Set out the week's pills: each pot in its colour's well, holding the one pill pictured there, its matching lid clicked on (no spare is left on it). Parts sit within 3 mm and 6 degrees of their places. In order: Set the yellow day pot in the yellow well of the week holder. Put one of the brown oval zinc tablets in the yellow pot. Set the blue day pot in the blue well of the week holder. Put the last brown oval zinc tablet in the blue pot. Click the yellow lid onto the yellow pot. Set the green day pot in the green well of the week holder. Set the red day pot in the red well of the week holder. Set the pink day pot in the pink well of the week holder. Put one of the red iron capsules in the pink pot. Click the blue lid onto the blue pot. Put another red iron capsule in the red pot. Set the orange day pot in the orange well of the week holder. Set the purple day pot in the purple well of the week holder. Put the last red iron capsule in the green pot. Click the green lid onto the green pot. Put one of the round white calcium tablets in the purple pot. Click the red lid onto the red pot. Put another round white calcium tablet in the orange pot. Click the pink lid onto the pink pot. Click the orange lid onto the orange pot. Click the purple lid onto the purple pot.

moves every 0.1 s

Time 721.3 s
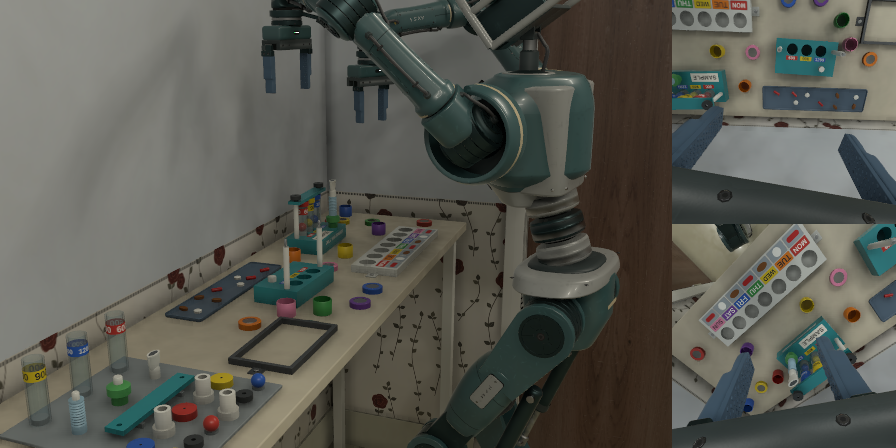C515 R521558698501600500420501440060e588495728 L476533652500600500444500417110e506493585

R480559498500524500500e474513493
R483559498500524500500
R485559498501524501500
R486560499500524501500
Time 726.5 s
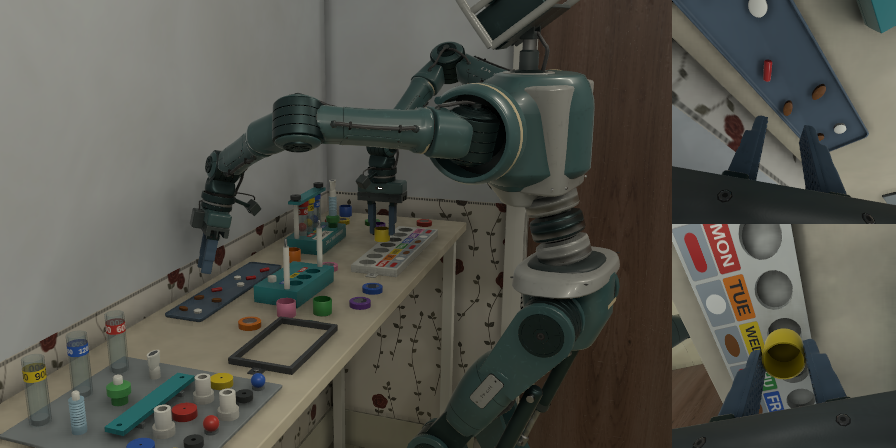C515 R529623694501600500407501538037e572524736 L431624624477597491533499406032e484540573

L489523492500498501500
L492516495e499516500
L496509497e499512499
Le500505498
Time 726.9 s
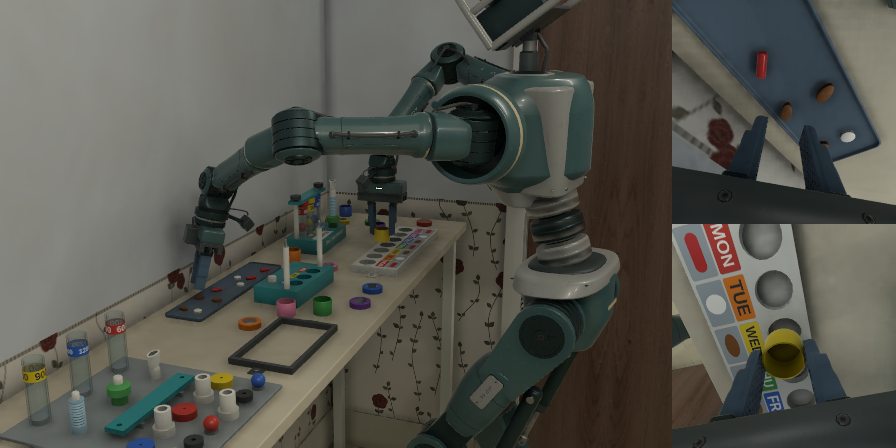C515 R529623694501600500407501538037e572524736 L428630622477597491534499406032e484545574

L500499500
hold
hold
hold
R499507499 L499506499500499500488
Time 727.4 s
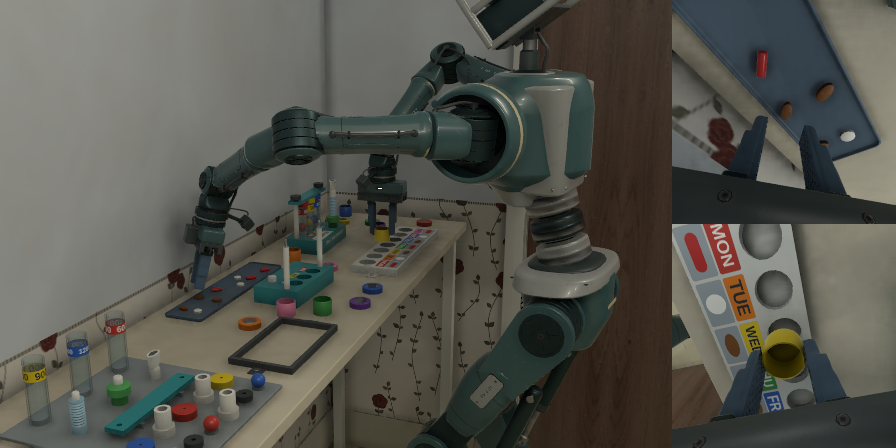C515 R529623694501600500407501538037e572524736 L428629622477597491534499406032e484545574

R499514499 L499513499500498501500
R499516499e495512500 L499515499
R500513500e498513503 L500512500
R500511500e499514504 L500507500
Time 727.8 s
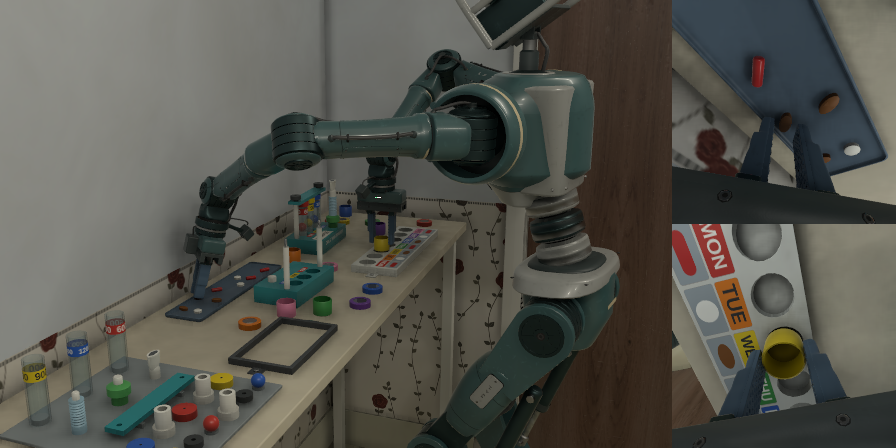C515 R529629694501600500407501538037e570528736 L428635622476597491535500406020e484548575

R500511501e499515504 L500504500500500500489
R500509500 L500502500
R500506500500500500511
hold
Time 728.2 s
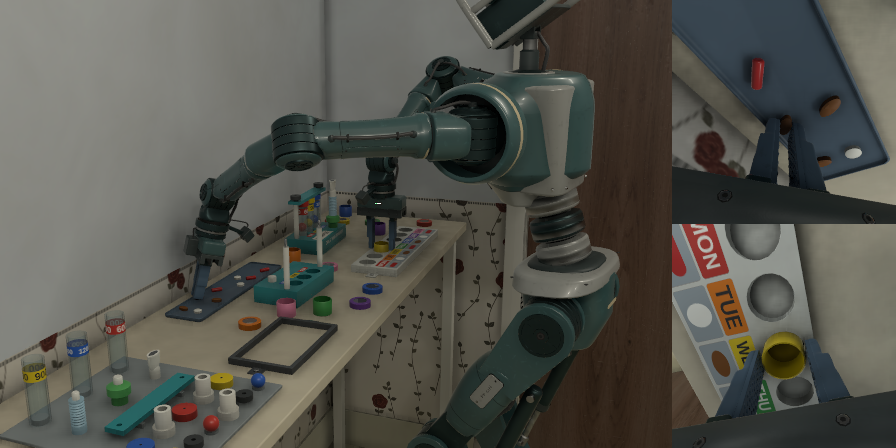C515 R529632694501600500408501538044e570533737 L428635622476597491535500406010e484548575

L500501500500500500497
hold
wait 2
R500492500 L500494500
R499483503 L502486502
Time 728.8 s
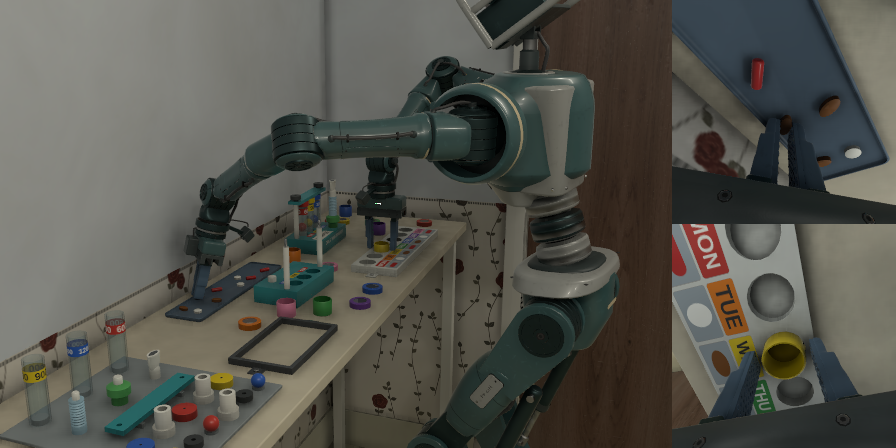C515 R529631694501600500407501538048e570532737 L428635622476597491535500406010e484548575

R497475516501499500500 L509478509
R496473531502498500500 L518475518500499500500
R493477548504494499500 L529475529500496500500
R491484560506490498512 L538479537500493499500
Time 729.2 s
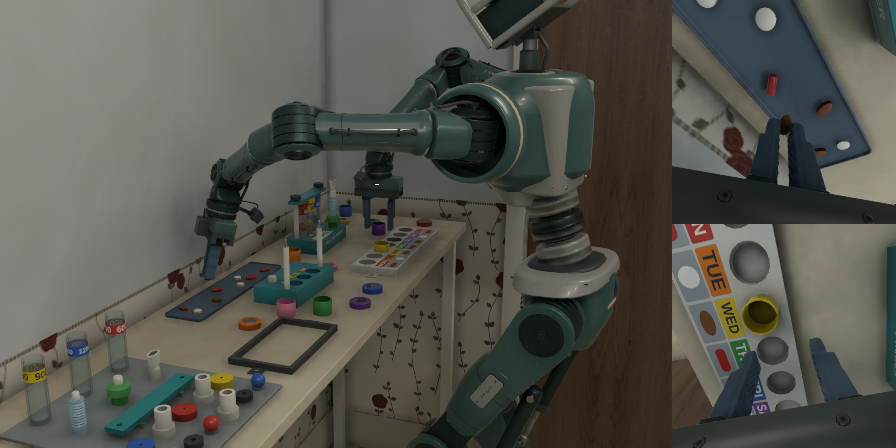C515 R527621705501600503406500534048e577527741 L435625629476597490537500407010e484543575

R490493566508486497500e517505514 L543485540500490499500
R490499567510484498500e514511513 L544490541500488500500
R489504567511482498500e510515511 L545495541500486500500
R488505567512482499500e508518510 L546497541500485500500
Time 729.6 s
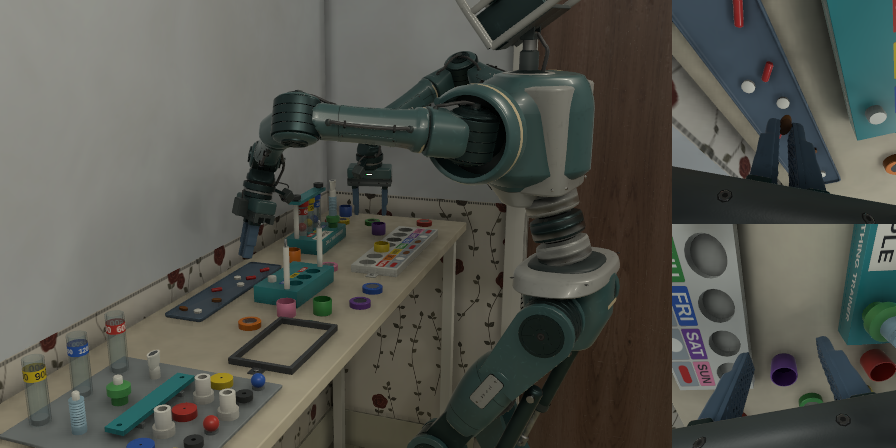C515 R523620733503599516401501513060e583531747 L453620646478597487552500415010e483539585

R487506567512483500500 L547500540500485500500
R486505567512483501500 L548501538500485500500e504497541
R484504566511482501500e506517506 L549502537500485500500e506498542
R483503566511482502500e506518506 L550501536500485500500
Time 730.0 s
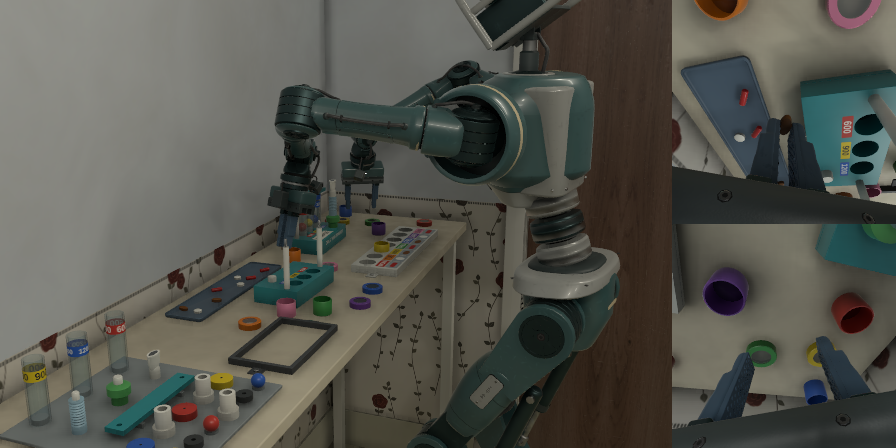C515 R517622761497595531401501488060e586537750 L474620661482597482569500428010e485538602

R483503566511483503500 L551501536500485500500
R482501565511483503500 L552501534500485500500
R483502561509487503500 L552501533500486500500
R484503554506491503500 L553502532501486500500
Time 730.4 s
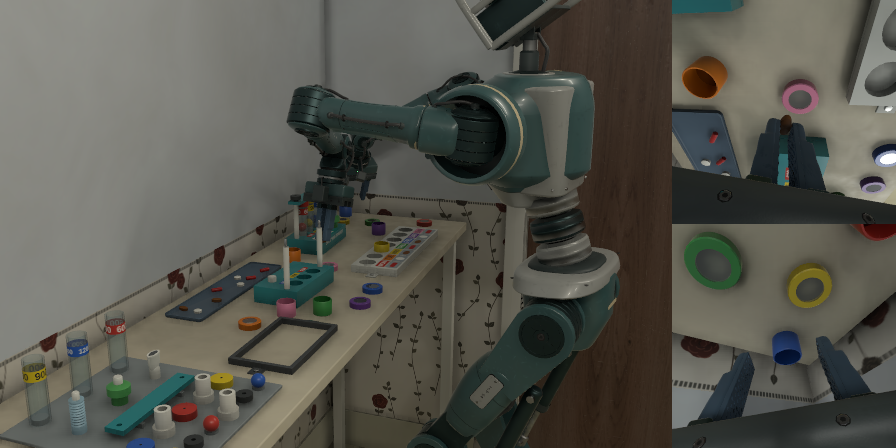C515 R511623788486590542406501466060e586544751 L496621675486596478583499444010e490540619

R487503539503495502500 L554503531500486500500
R491502524 L553504530500487500500
R494500511501499501500 L550505528500491500500
L544506524501495500500
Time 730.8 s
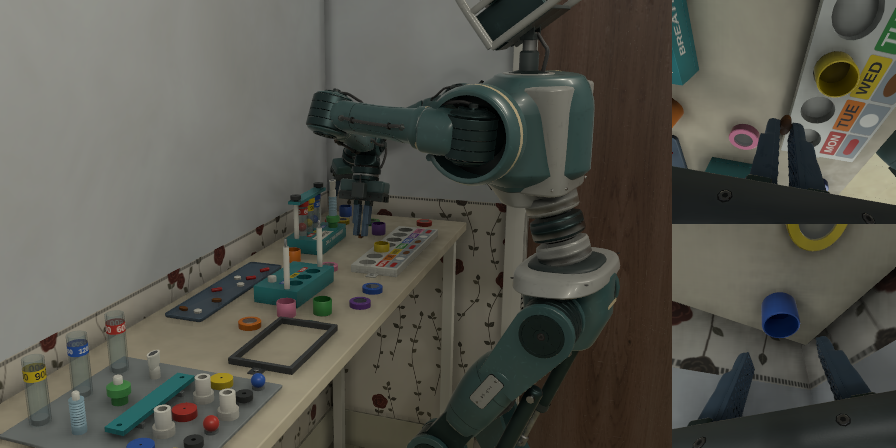C515 R508624800483588543407501462060e582550748 L518622688490596475591499460010e499544635

R499500499 L532505517501497500500
L520503511
L509502505
hold
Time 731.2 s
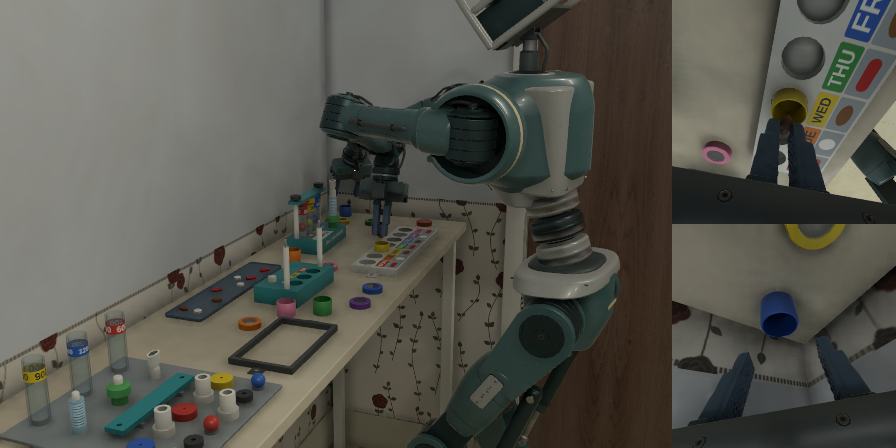C515 R508624800483588544408501462060e582550748 L528624693491597476593499462010e504546641

L500500500
hold
R500500500500500500492 L500500500
R501503498 L501502499
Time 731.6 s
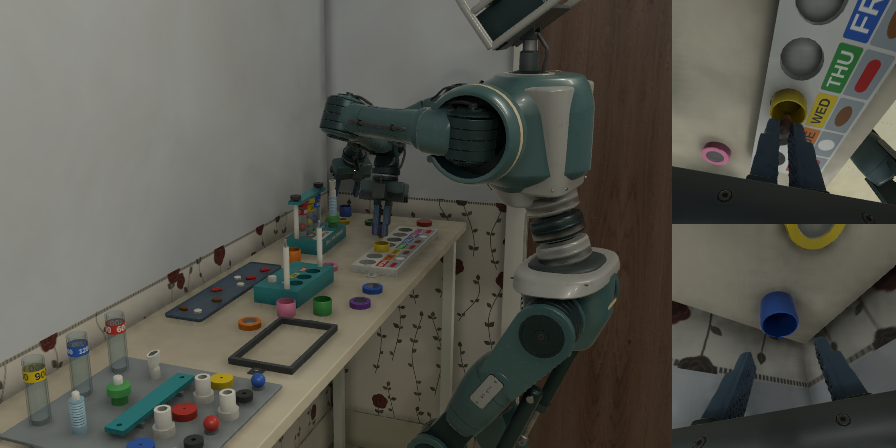C515 R508624800483588544408501462052e582550748 L528624693491597476592499462010e504546641

R501506496 L502504499
R501510496 L501507499
R501513497 L500509500
R500515498 L500507500
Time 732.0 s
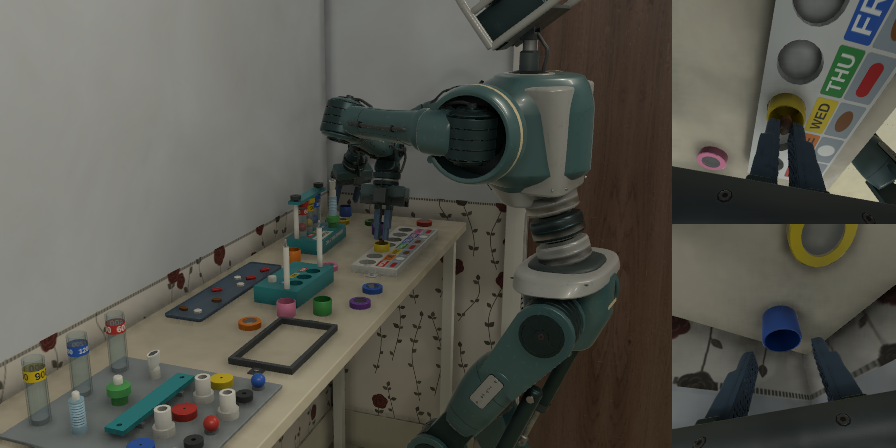C515 R508629799483588544408501462052e582551748 L528627692491597476593499462010e504547641

R500515499 L500504500
R500512500
R500508500 L500501500
hold
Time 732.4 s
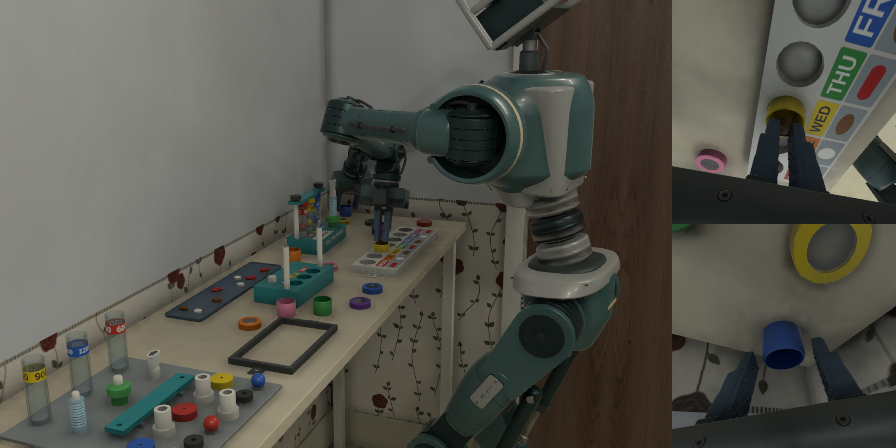C515 R508633798483588544408501462052e581555747 L528628692491597476592499462010e505548641

hold
R500500500500500500482 L500500499500500500509
hold
hold
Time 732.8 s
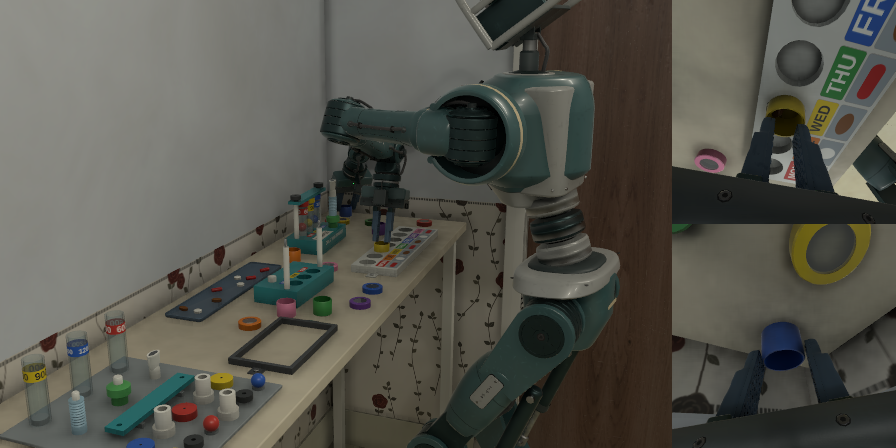C515 R508633798483588544408501462037e581555747 L528628692491597476592499462019e505548641

hold
hold
hold
R501492500 L499492500
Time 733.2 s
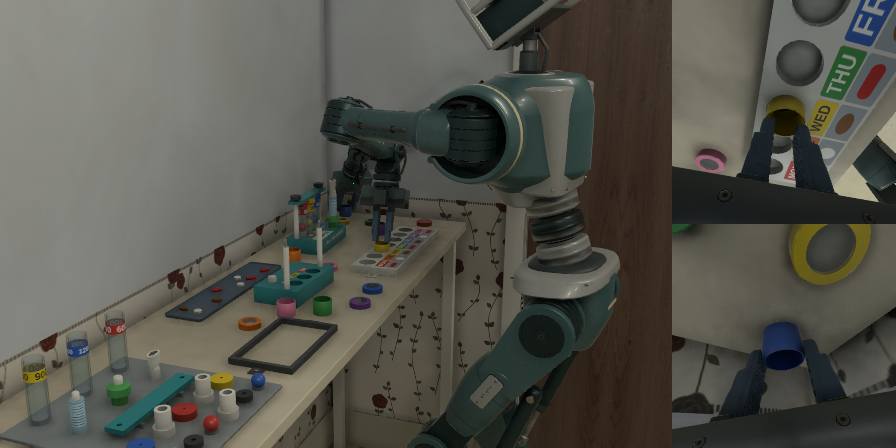C515 R508633798483588544408501462037e580555747 L528627692491597476592499462019e505548641

R501483498 L497483499
R504474489500501500500 L487475492500501500500
R509472476500503500500 L474472483501503500500
R515475461500508500500 L460474473502508499500
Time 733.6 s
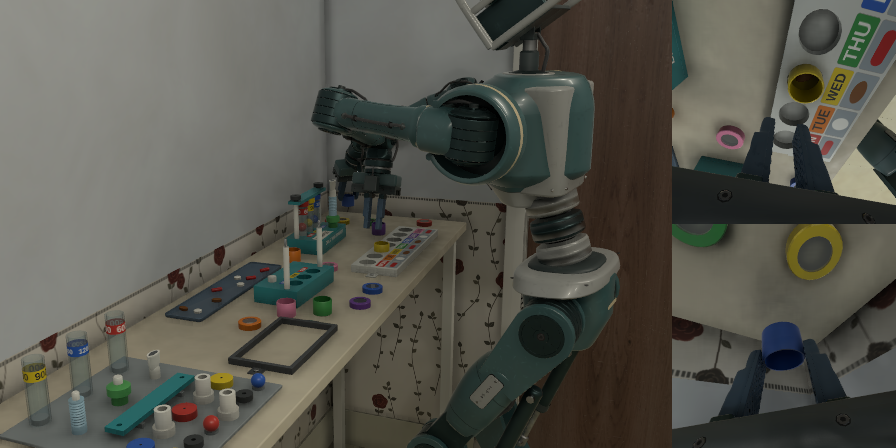C515 R511623792484588545406500465037e585546750 L521617688490597477591500459019e500542636

R520481449499513499500e515475506 L451480468502513499513
R522486443499517499500e509483503 L446490466503518498500e473488449
R523489441500520500500 L445497465504521497500e476492445
R523494440500521500500 L445504464504523496500e480498445
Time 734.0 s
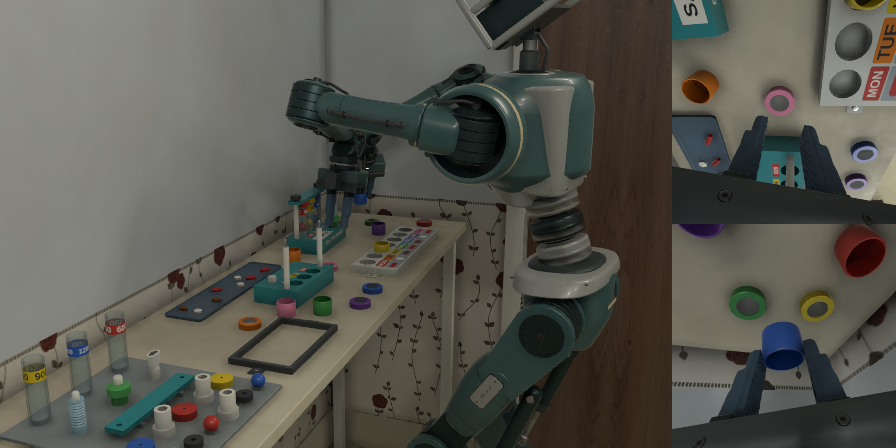C515 R519617768495588547401500489037e589538752 L498613674488598486577500436032e489536615

R524497440500521499500 L446507464503524497500
R524500440500521499500 L448510462503524497500
R524503439500521499500 L450511461503523496500
R523506438499521499500 L451511458502523495500
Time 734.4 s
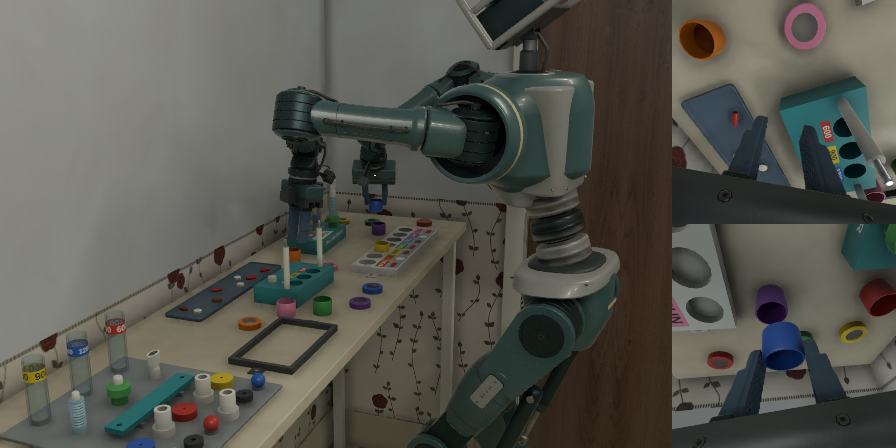C515 R529616743509588547402501518037e584536749 L476617658490599495552501414032e483539592

R523508439499520499500 L454512456502524495500
R521510443500516500500 L456512454502524495500
R519510450500511500500 L457512454502524495500
R513510464499506499500 L458513454501523495500e505507471
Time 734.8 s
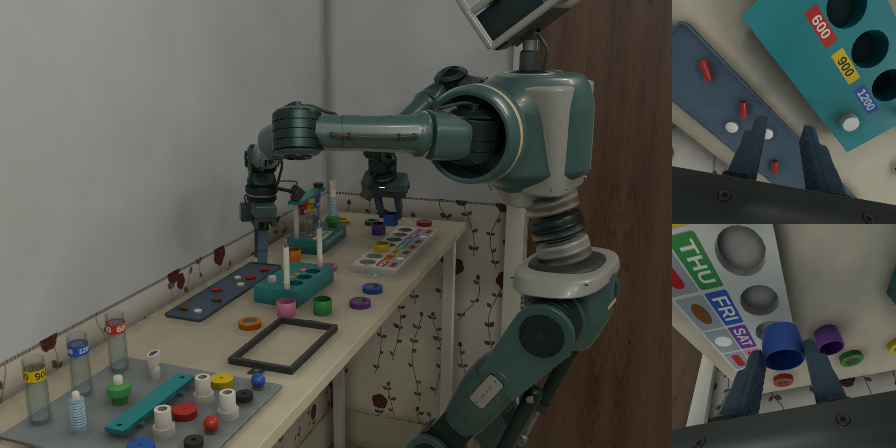C515 R537620721518588545407500537037e576539744 L458622639496600500520501402032e484544574

R508508478 L458515453500521496500
R503505490 L460515455500517497500
R501502497500500500500 L464514459500511498500
L473510471500506499500
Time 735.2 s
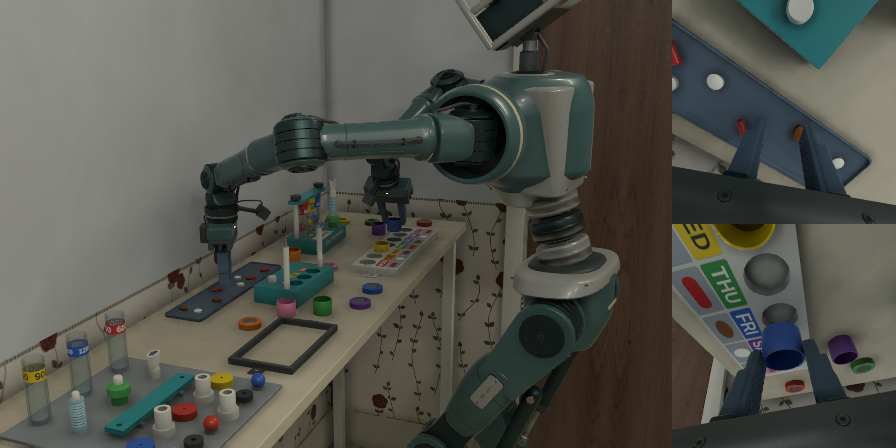C515 R538622717519588544407501538037e573541742 L441628621500600500500500400032e486548566

L483507482
L493504492
L498501497
hold
hold
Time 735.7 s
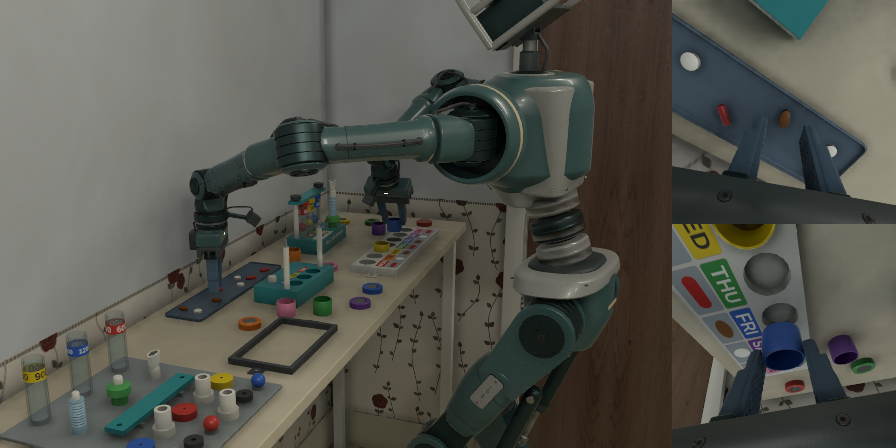C515 R538622717519588544407501538037e573541742 L438630618500600500499500400032e486549566

hold
R500506500 L500507500500500500488
R499512501 L500513500500499500500
R499514501 L500515500
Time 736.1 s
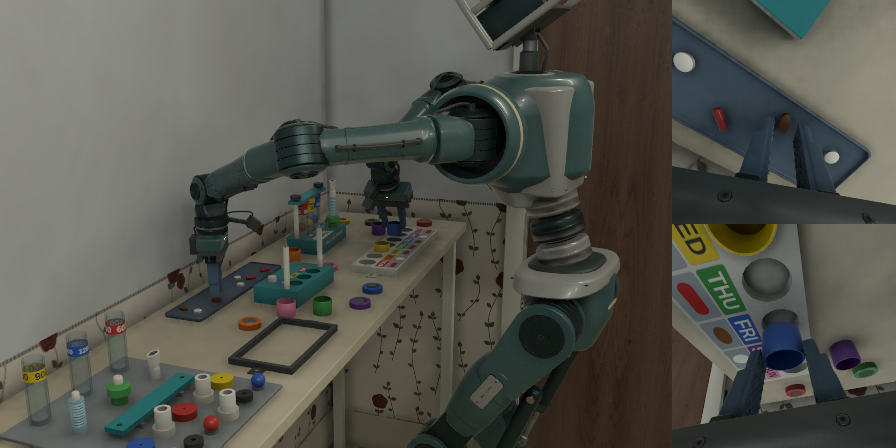C515 R538625718519588544408501538037e573542742 L438633618500600500499500400020e486550566

R499512500 L500512500
R500512499 L500508500
R500512500 L500505500500500500489
R500509500
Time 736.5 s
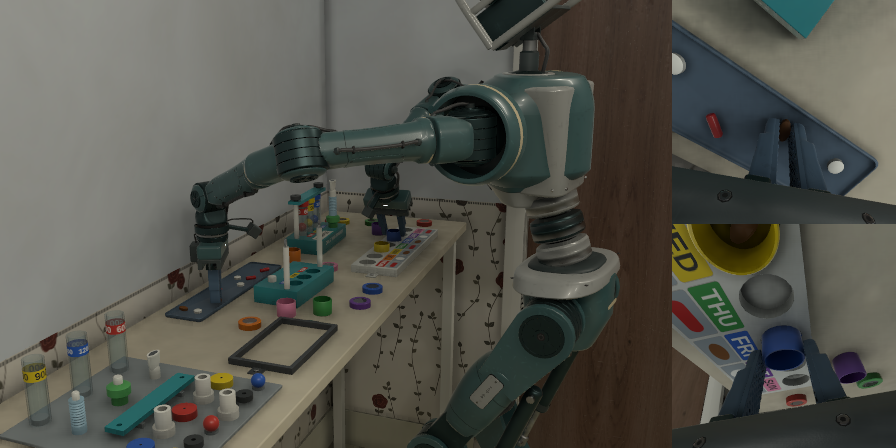C515 R538630718519588544408501538037e572545741 L438636618500600500499500400010e485552567

R500505500500500500511
hold
R500501500 L500500500500500500497
hold
hold
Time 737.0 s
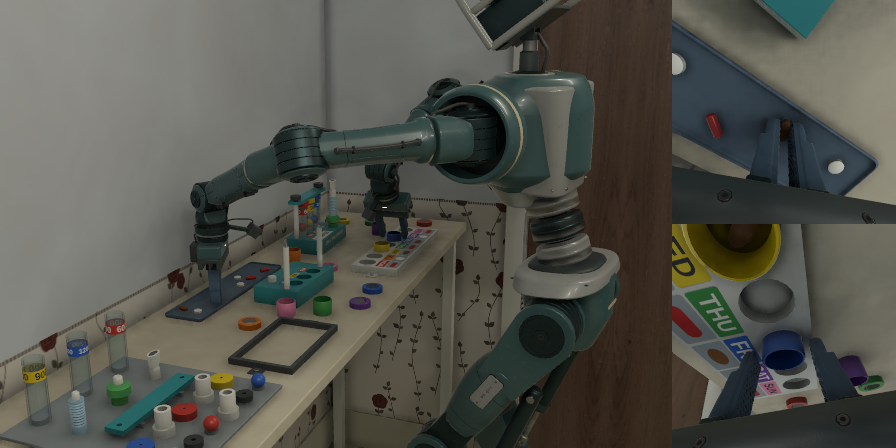C515 R538631718519588544408501538048e572546741 L438636618500600500499500400010e485552567

hold
R500492500 L500493500
R499483501e502486501 L502485502
R495476509500499501500 L509477511
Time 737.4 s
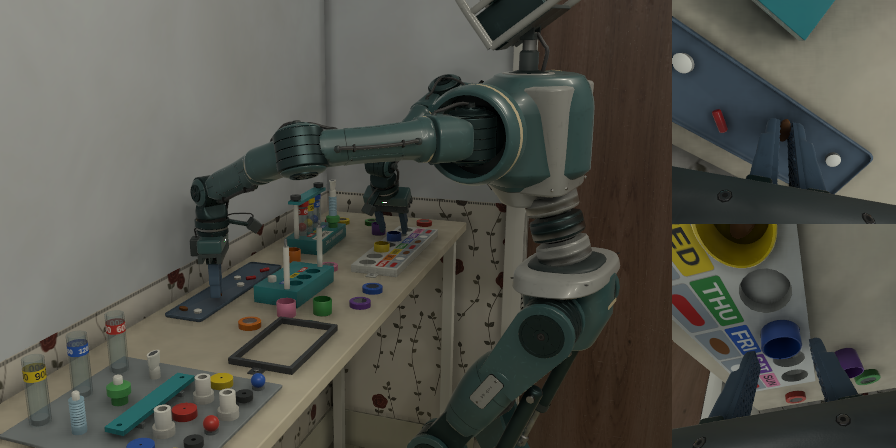C515 R538626718519588544407501538048e572544741 L439632619500600500499500400010e485551567

R490475519500497501500 L517474522500499500500
R482479534497491501500 L526475535500496500500
R474484545495484501516 L533478544500492500500e497484515
R470491552494479501500 L538484548500487500500
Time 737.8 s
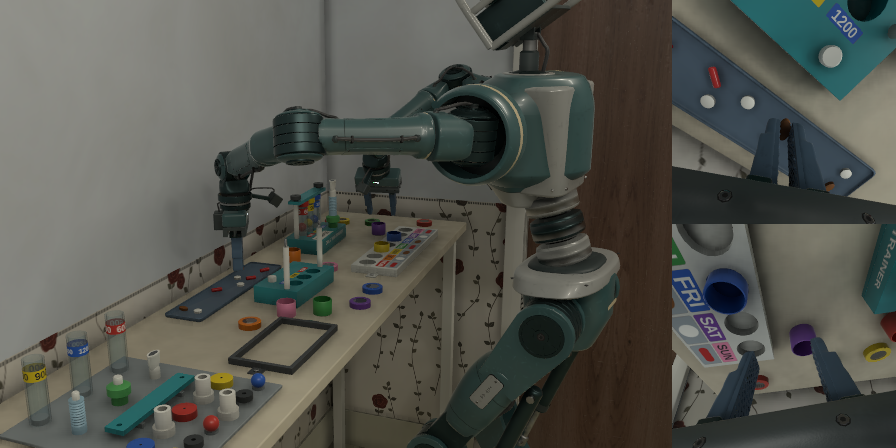C515 R529619733511590542403501522055e579538746 L451622634500600500507500400010e485545569

R469496552493476501500 L539489549500484500500
R469500552492475501500 L540494549500482500500
R469504552492475500500 L540497549500481500500
R470509551493475500500 L541499548500481500500
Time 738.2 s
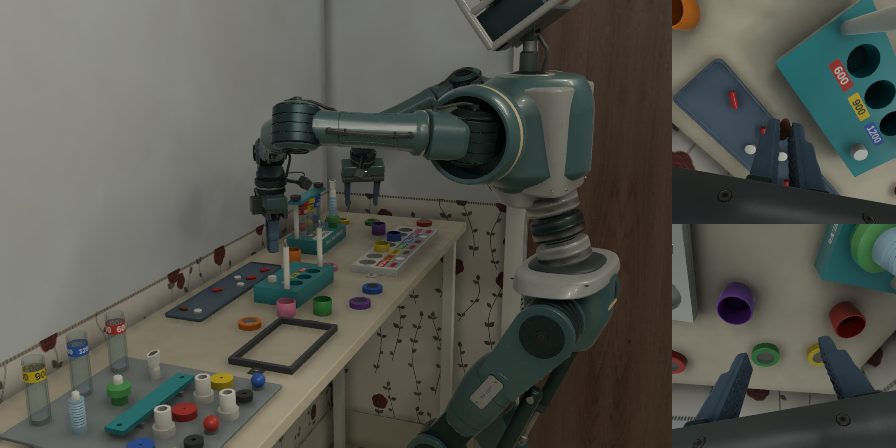C515 R517619755497595532401501488064e586540750 L468620654500600500533500406010e483542582

R471513549493476499500 L542501548500481499500
R473515546494480499500 L543502547501481499500e502497542
R477517540496486499500 L543502546501480500500e505496545
R484515527498492500500 L544500545500480500500e507500543
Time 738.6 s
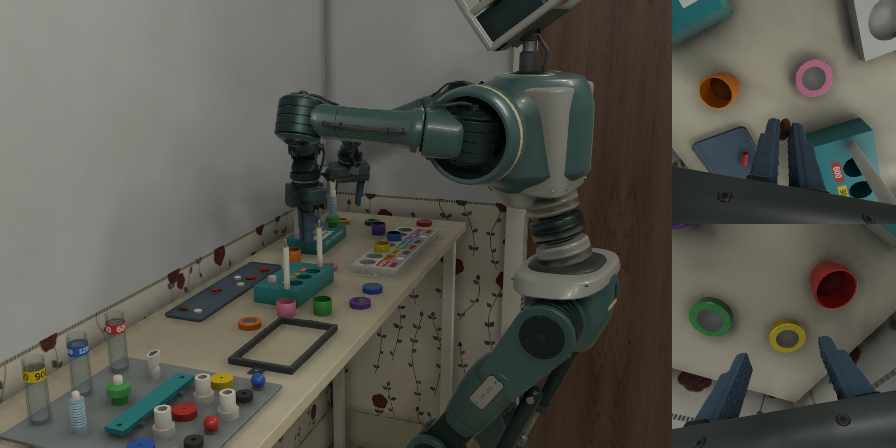C515 R507625773492597523407501463064e582548749 L486620673500600500557500418010e484541599

R490512515 L545500544500481500500e510502545
R495506506 L547500543501481500500
R498504501 L548501542501481500500
L548501542500480500500
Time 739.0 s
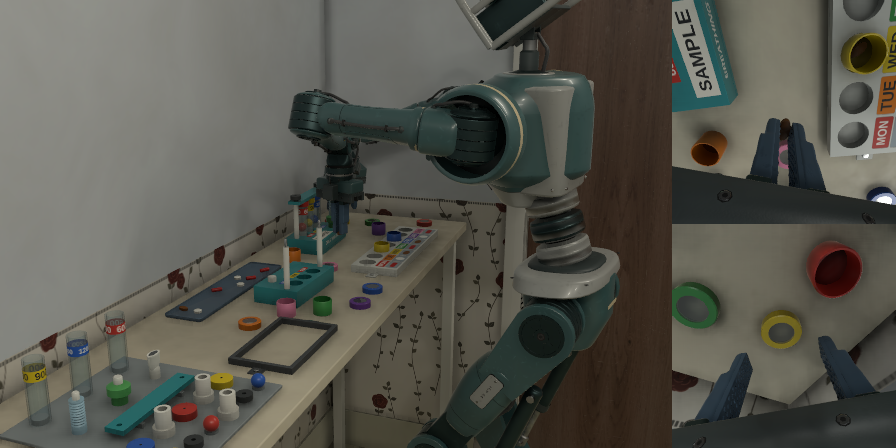C515 R505628776491597523407501462064e579552747 L506620691501600500577500437010e489542618

L548503541500481500500
L549504540500483500500
L548505539501485500500
L546506537501489500500
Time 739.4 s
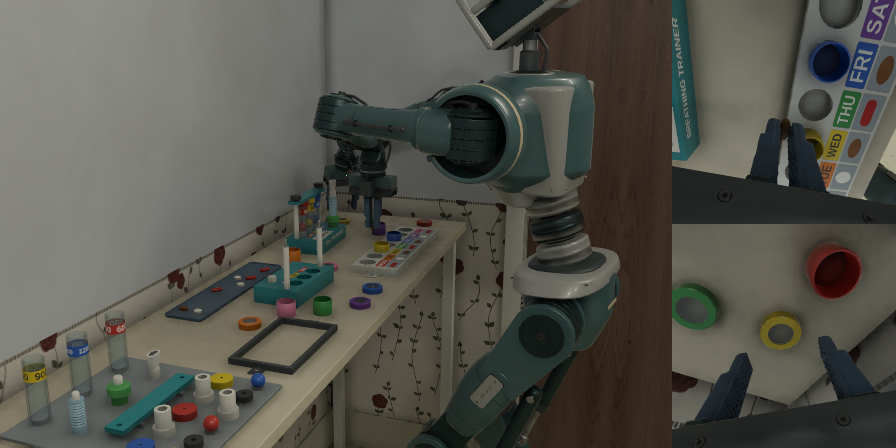C515 R505628776491597523407501462064e579552746 L526622707501600500590499457010e501545637

L541506533501493500500
L530505524
L518504515500499500500
L508502507
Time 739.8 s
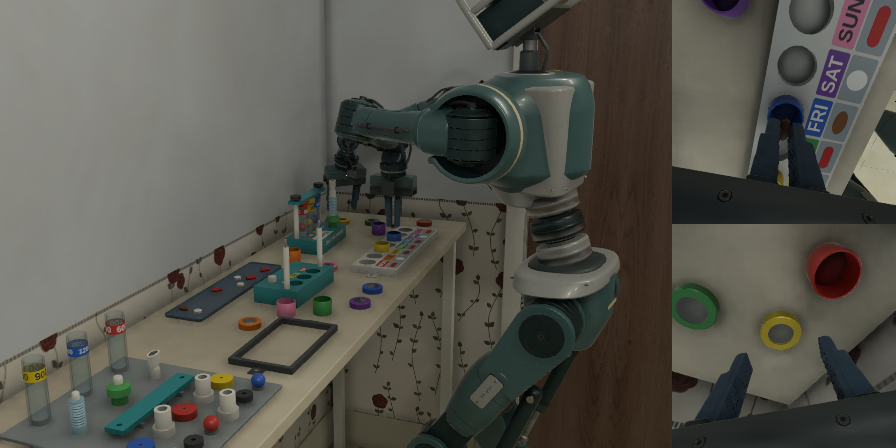C515 R505628776491597523407501462064e579552746 L538624716501600500592499461010e512549648

hold
hold
hold
hold
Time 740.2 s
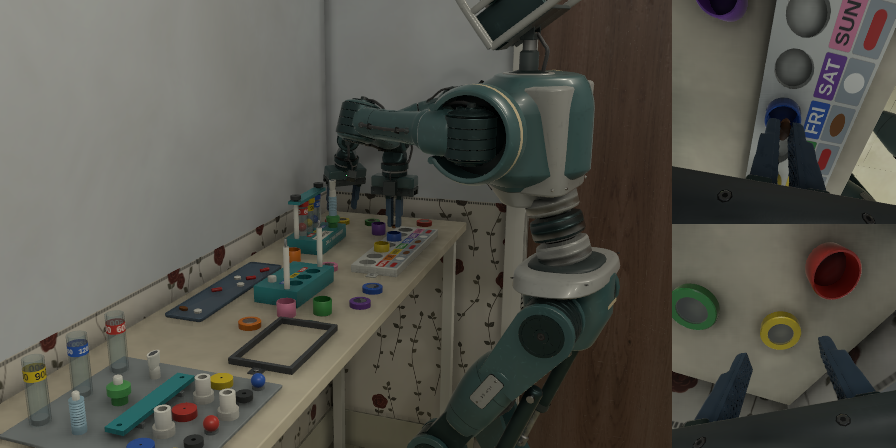C515 R505628776491597523407501462064e579552746 L538624716501600500592499461010e513549648

R500509502500500500492 L499506500500498500500
R500518504 L499512499501497500500
R500521503 L499511499
R500516501 L499505500500499500500
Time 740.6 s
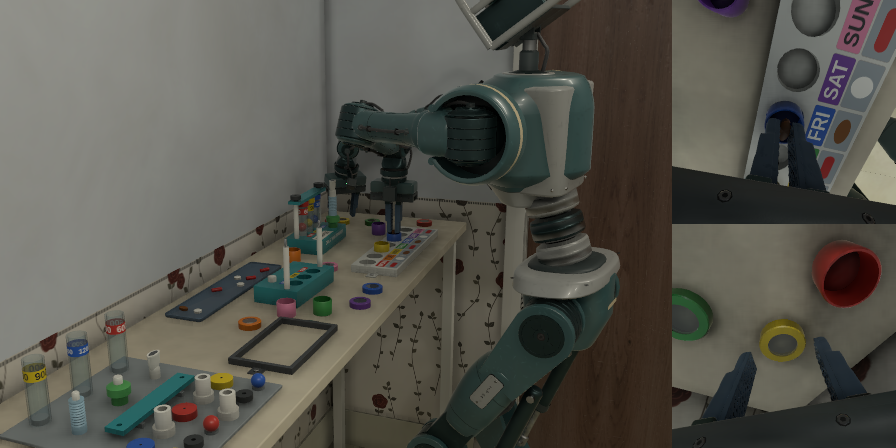C515 R505634777491597523407501462056e578555745 L538628716501600501593499463010e512550648

R500511500
R500508500
hold
hold
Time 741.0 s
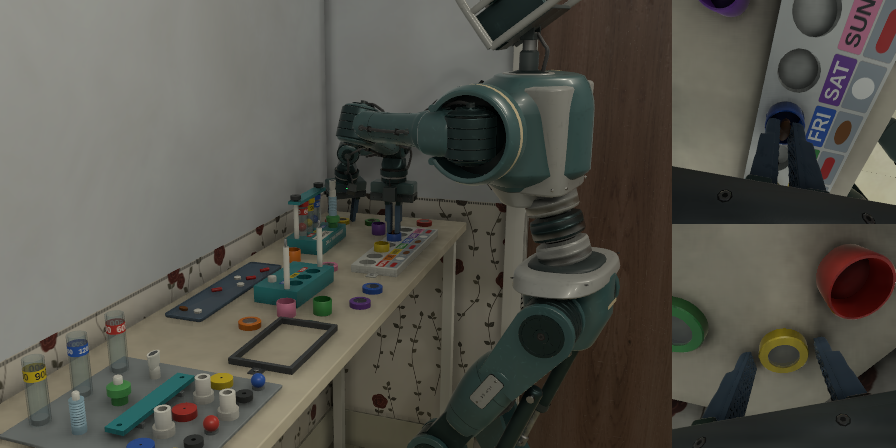C515 R505637777491597523407501462056e577558744 L538628716501600500593499464010e513551648

hold
R500500500500500500477 L500500500500500500509
hold
hold
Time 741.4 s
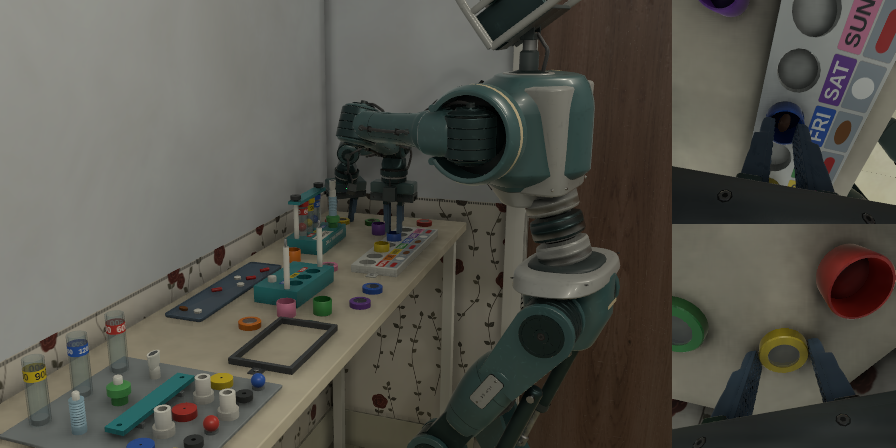C515 R505637777491597523407501462043e577558744 L538628716501600500593499464019e513551648

hold
hold
hold
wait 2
L500492500
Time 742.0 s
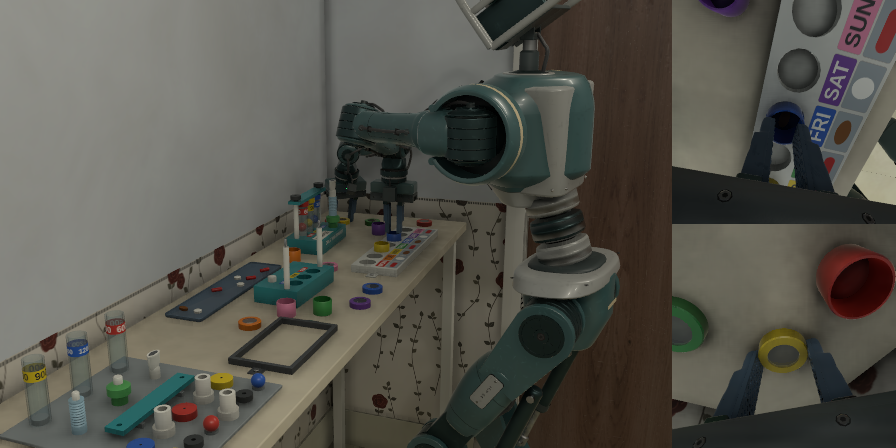C515 R505637777491597523407501462042e577558744 L538628716501600500593499464019e513551648

R500499500 L499484498
R500493500 L496478489
R501484498 L491477477e479478480
R506476489 L485480461e470477469
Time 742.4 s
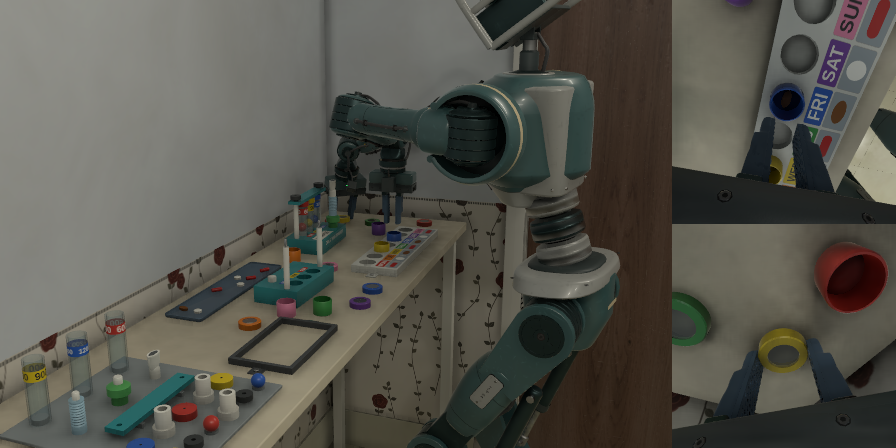C515 R505634777491597523407501462042e578556745 L536620712501600501593499464019e508545644

R514473476500502500500 L481485450500500500540e465478458
R521475463500508499500 L479489444500500499540e466481453
R525479452500513499500 L478492442500501499537e469484449
R526487445500518499500 L478495441499501500500
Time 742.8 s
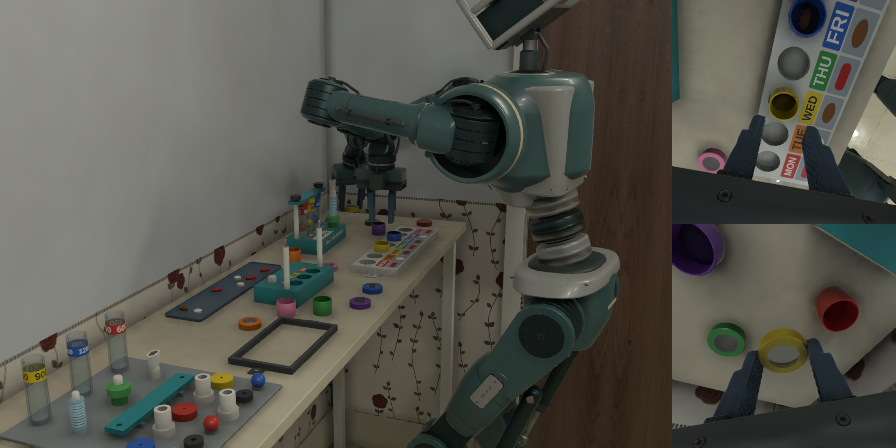C515 R513624763494597525404501471042e586545751 L527615690501600502593499463041e494536625

R525493442499520500500e502483500 L478497441
R522498441499521500500 L478498441
R519499439500521499500 L478500441
R515500437500521499500 L478502441
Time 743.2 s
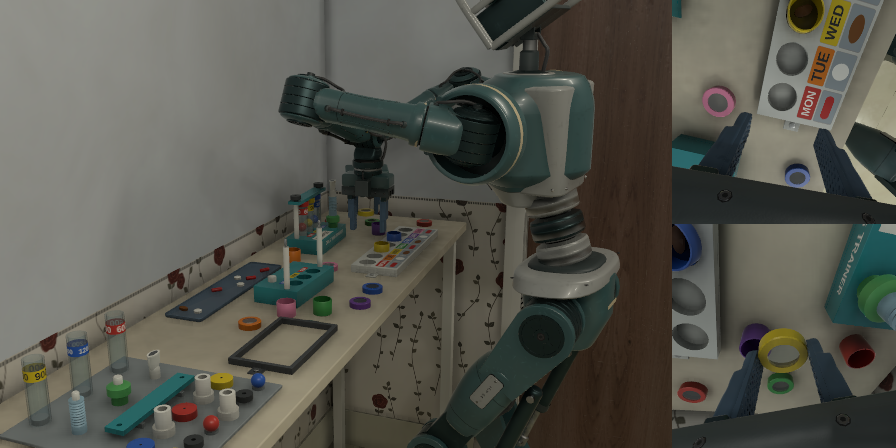C515 R522621738501597526400501500042e585540750 L518614665501600501593500463060e485533601

R511500437500520499500 L478503442499501500500
R510500437499520500500 L478504442e500501434
R509499438499520500500 L478506442e506503434
R509499441500516500500 L478507442e512507432
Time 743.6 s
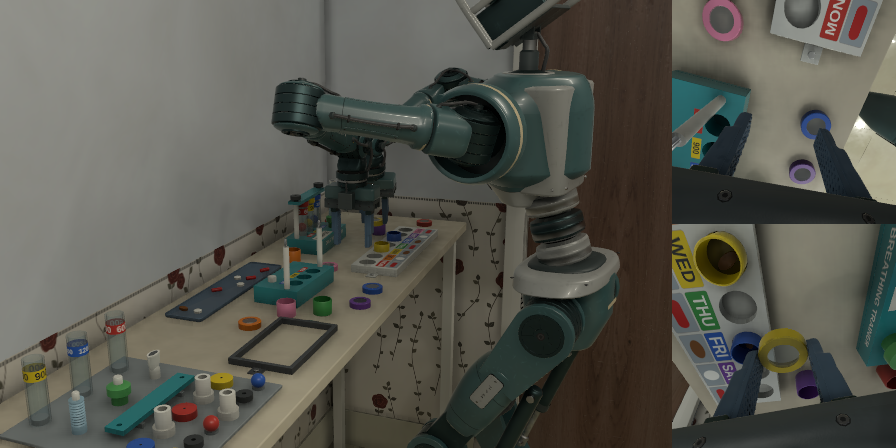C515 R526621712508597525404501528042e575540743 L509615641501600501592500462060e485534574

R509500447500511500500 L478508443e518511433
R508501462500506500500 L479510443500501500500e526519433
R505500477 L479512444e533524434
R502500489 L481513448
